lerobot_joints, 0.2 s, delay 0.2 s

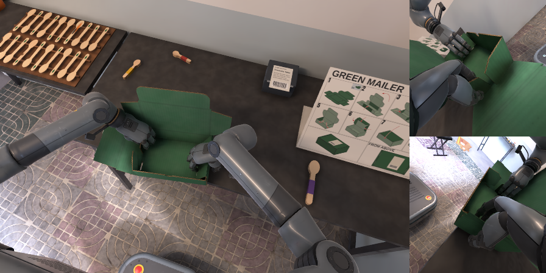R joints 45 49 -58 101 88 -63 -51, 526 -85 818, 1 -9 -100, -16 98 -9, 44, tips 17 20 123, 27 79 125, 6 81 124, -16 83 121. L joints 23 47 -33 100 83 -65 -64, 544 153 807, 12 -7 -99, 3 100 -6, 0, tips 17 -39 122, 24 -54 125, 6 -51 124, -13 -49 120. Torso joints 669. Base. Camera 210 -183 1659, 45 15 -88, 32 -95 0
{"right_j1.pos": 45.0, "right_j2.pos": 49.1, "right_j3.pos": -58.3, "right_j4.pos": 100.6, "right_j5.pos": 87.5, "right_j6.pos": -62.8, "right_j7.pos": -50.7, "right_grip.pos": 46, "right_thumb_x.pos": 17.1, "right_thumb_y.pos": 19.7, "right_thumb_z.pos": 123.1, "right_index_x.pos": 26.5, "right_index_y.pos": 79.4, "right_index_z.pos": 124.9, "right_middle_x.pos": 5.6, "right_middle_y.pos": 80.6, "right_middle_z.pos": 124.3, "right_ring_x.pos": -15.8, "right_ring_y.pos": 82.7, "right_ring_z.pos": 121.1, "left_j1.pos": 23.2, "left_j2.pos": 46.8, "left_j3.pos": -33.0, "left_j4.pos": 100.5, "left_j5.pos": 83.0, "left_j6.pos": -65.1, "left_j7.pos": -63.7, "left_grip.pos": 0, "left_thumb_x.pos": 17.3, "left_thumb_y.pos": -38.8, "left_thumb_z.pos": 122.3, "left_index_x.pos": 24.1, "left_index_y.pos": -53.6, "left_index_z.pos": 124.7, "left_middle_x.pos": 5.6, "left_middle_y.pos": -51.4, "left_middle_z.pos": 124.0, "left_ring_x.pos": -12.8, "left_ring_y.pos": -49.4, "left_ring_z.pos": 119.8, "t1.pos": 668.7, "forward.pos": 0.0, "left.pos": 0.0, "turn_left.pos": 0.0}

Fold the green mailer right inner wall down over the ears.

{"right_j1.pos": 45.9, "right_j2.pos": 46.6, "right_j3.pos": -58.5, "right_j4.pos": 97.5, "right_j5.pos": 87.6, "right_j6.pos": -62.6, "right_j7.pos": -51.9, "right_grip.pos": 35, "right_thumb_x.pos": 17.2, "right_thumb_y.pos": 23.6, "right_thumb_z.pos": 123.3, "right_index_x.pos": 26.3, "right_index_y.pos": 73.5, "right_index_z.pos": 125.0, "right_middle_x.pos": 5.6, "right_middle_y.pos": 74.2, "right_middle_z.pos": 124.4, "right_ring_x.pos": -15.9, "right_ring_y.pos": 82.4, "right_ring_z.pos": 121.2, "left_j1.pos": 23.4, "left_j2.pos": 46.2, "left_j3.pos": -33.6, "left_j4.pos": 98.7, "left_j5.pos": 83.3, "left_j6.pos": -65.3, "left_j7.pos": -64.7, "left_grip.pos": 0, "left_thumb_x.pos": 19.2, "left_thumb_y.pos": -54.0, "left_thumb_z.pos": 116.6, "left_index_x.pos": 23.0, "left_index_y.pos": -42.7, "left_index_z.pos": 120.3, "left_middle_x.pos": 5.6, "left_middle_y.pos": -47.2, "left_middle_z.pos": 122.1, "left_ring_x.pos": -12.8, "left_ring_y.pos": -48.6, "left_ring_z.pos": 119.4, "t1.pos": 668.1, "forward.pos": 0.0, "left.pos": 0.0, "turn_left.pos": 0.0}
